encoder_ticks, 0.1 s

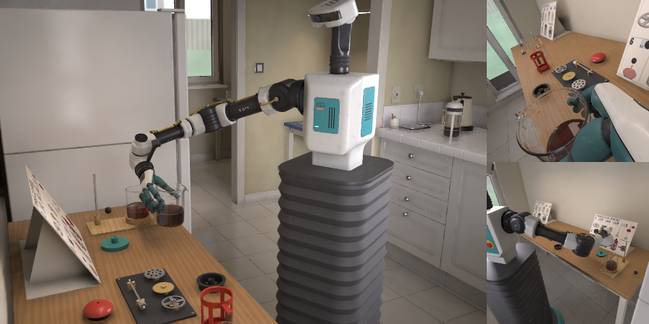R joints -6 71 78 137 -72 -25, 352 -419 154, -23 78 -58, 96 28 0, 89, tips 13 -6 124, 20 100 126, 4 95 126, -13 94 121, -28 95 107. Torso joints 442. Base. Camera 1444 651 686, -79 -56 -26, -58 82 1
1975,2856,2941,3602,1233,1763,89,13,-6,124,20,100,126,4,95,126,-13,94,121,-28,95,107,442,0,0,2048

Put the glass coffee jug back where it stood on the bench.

1973,2859,2942,3605,1234,1763,74,18,30,125,20,83,128,4,90,126,-13,93,121,-28,95,107,442,-16,-34,2102
